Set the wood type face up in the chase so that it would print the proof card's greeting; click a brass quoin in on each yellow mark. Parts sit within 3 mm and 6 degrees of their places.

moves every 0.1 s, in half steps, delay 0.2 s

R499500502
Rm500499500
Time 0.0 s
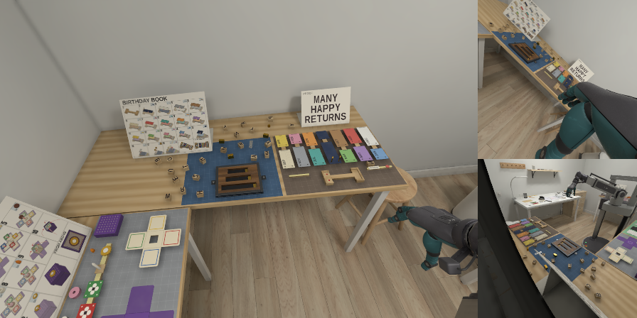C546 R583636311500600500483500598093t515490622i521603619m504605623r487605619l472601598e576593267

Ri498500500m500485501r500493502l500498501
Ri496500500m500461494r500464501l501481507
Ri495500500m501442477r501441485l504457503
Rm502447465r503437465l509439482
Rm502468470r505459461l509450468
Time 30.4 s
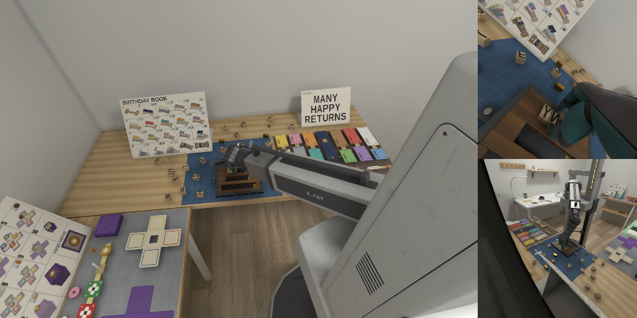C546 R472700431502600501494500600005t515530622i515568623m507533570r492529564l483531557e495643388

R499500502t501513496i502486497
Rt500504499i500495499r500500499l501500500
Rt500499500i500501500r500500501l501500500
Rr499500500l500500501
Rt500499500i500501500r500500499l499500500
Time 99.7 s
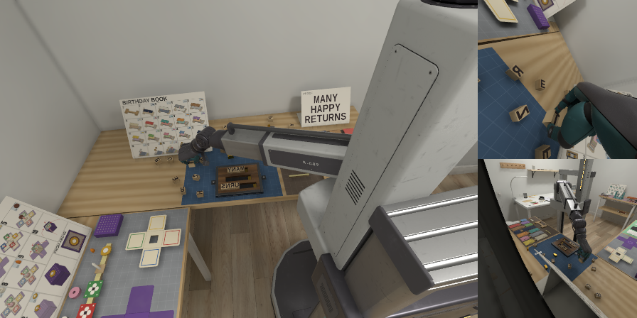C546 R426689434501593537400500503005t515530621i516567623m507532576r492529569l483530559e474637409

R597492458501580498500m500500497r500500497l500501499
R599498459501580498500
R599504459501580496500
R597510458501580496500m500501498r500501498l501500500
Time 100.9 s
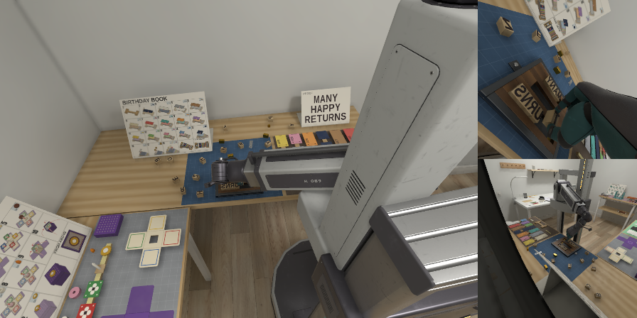C546 R480694409537593503492499600005t515530621i516567623m507533570r492529565l483531557e492639374

hold
hold
hold
R501504503500502500500
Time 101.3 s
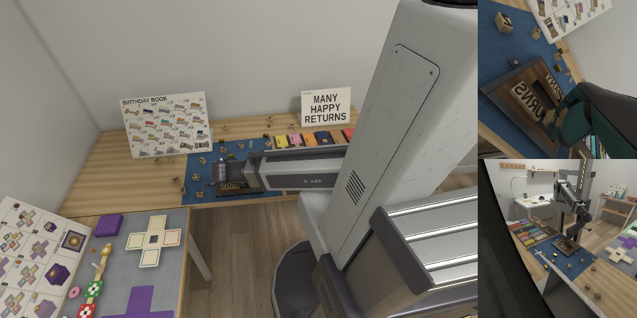C546 R481694409537593502493500600005t516530621i515568623m507533570r492529564l483531556e492639374

R502508501
R502508501
R501508503
R501508503
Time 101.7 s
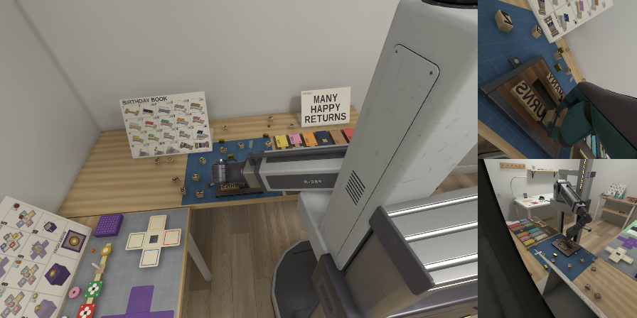C546 R481696409537593502494500600005t516530621i515568623m507533570r492529564l483531556e491641374

R501508503
R501510503
R501510503
R502508501
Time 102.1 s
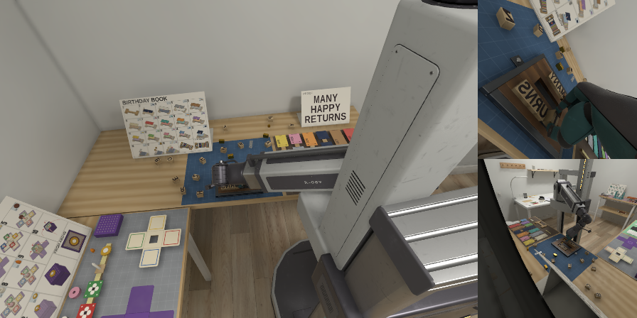C546 R481698409537593502494500600005t516530621i515568623m507533570r492529564l483531556e491642374

R502508501
R497510503
R495506502t501516495
R497502501
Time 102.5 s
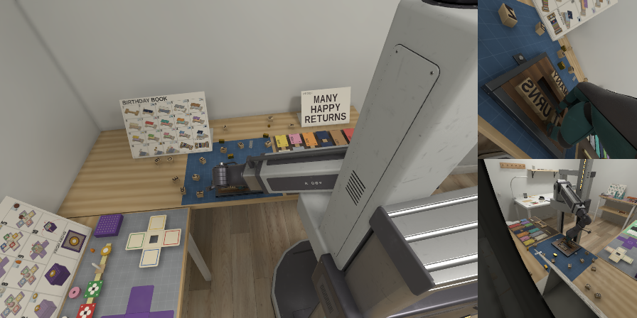C546 R481700409537593502494500600005t516530621i515567623m507533570r492529564l483531556e491644374

R499500502
hold
R501500503
Rt501513496i502487497
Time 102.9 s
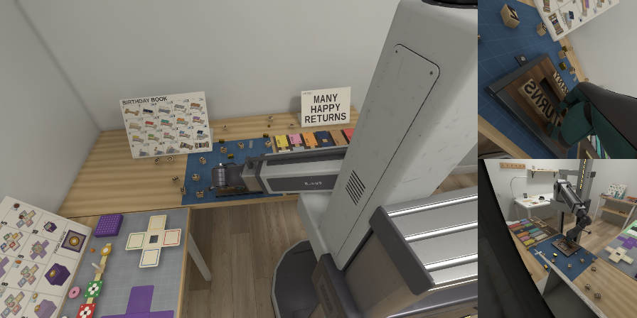C546 R480700409537593502494500600005t515530621i515567623m507533570r492529564l483531556e490644374

Rt501504499i501496499r500500499
R499498502t500499500i500501500r500500501l501500500
Rr499500500l499500500
Rt500499500i500501500r500500499l499500500
Rr500500499l500500501
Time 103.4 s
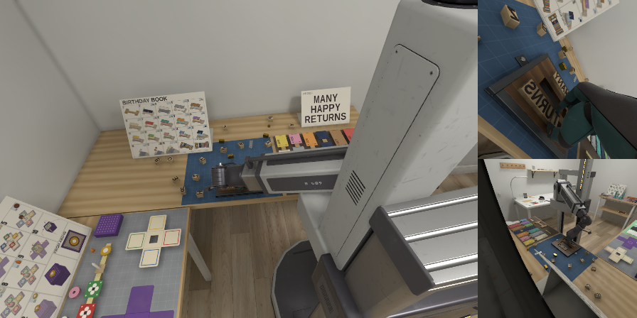C546 R480700409537593502494500600008t515528622i515569623m507533570r492528565l483531556e490644374

R501500503t500498500i500502500l501500500
Rt500498500
hold
Rt500497500m500500504r500500503l500500502
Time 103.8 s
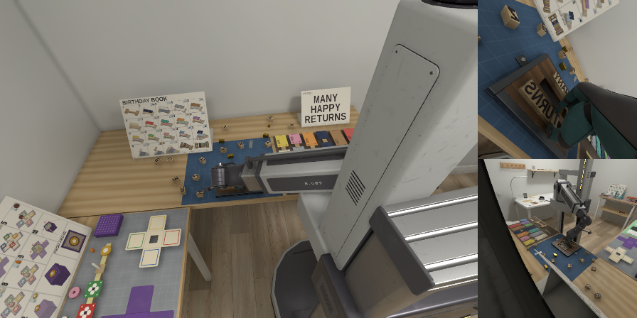C546 R480700409537593502494500600009t515527622i515570623m507533570r492528565l483531556e490644374

Rm500501505r500499505l500501506
Rm500502511r499502509l500501510
Rm500501507r499501506l500500506
Rt500499500m500501504r500501504l500499506
R501496503i500501500m500501503r500501503l500500505
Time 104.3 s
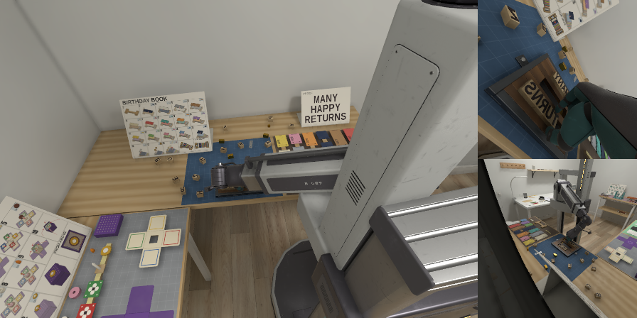C546 R480700409537593502494500600013t515524622i515571623m507534578r492529572l483531563e490644374

R501490503m500501503r500501503l500501506
R501482503
R501476503t500497500i500503500m499501503r500501502l500501502
R492470504499492502500m499501503l500501502
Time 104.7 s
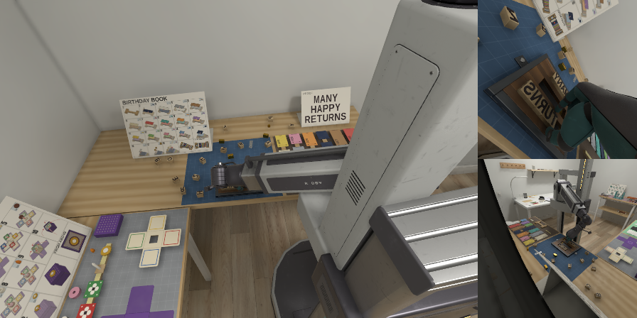C546 R480699409537593502494500600015t515523622i515572623m507534581r492530576l482531568e490644374

R479466505501480504500
R461466508500464506500m500501503
R445468510497452508500
R429474515496438511500
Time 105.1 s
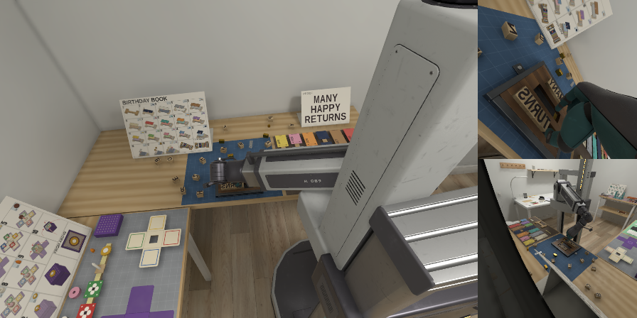C546 R476692410535594506483500599019t515521622i515575623m506536585r492531578l482532570e491637374

R419480518493428513500
R416486517492424512500
R415492519489422513500
R415496519487422512500
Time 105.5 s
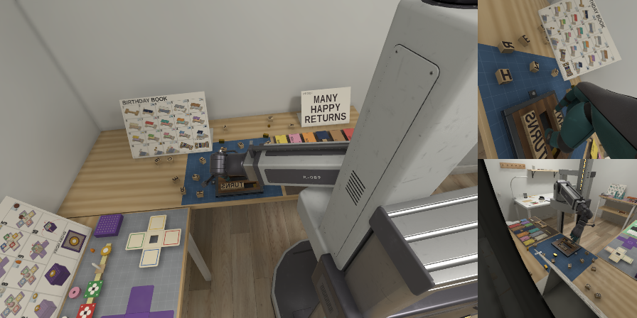C546 R462687412525596515445501583020t515521622i515575623m506536587r492531579l482532570e491633377

R412496520488422511500
R412498522488424509500
R411500524487422508500
R411504524483422505500
